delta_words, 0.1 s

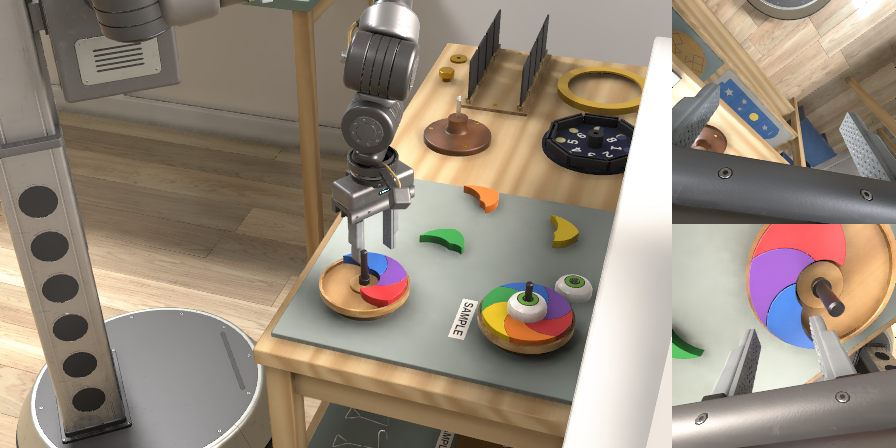R 28 811 1096, 0 100 0, -81 0 -58, 46. L -155 592 1570, 0 100 0, -33 0 95, 110. Base. Camera 879, -2 57 82, 100 3 0

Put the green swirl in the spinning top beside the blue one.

R right 16 up 4 away 13 ccw 2 L right 0 B500500500
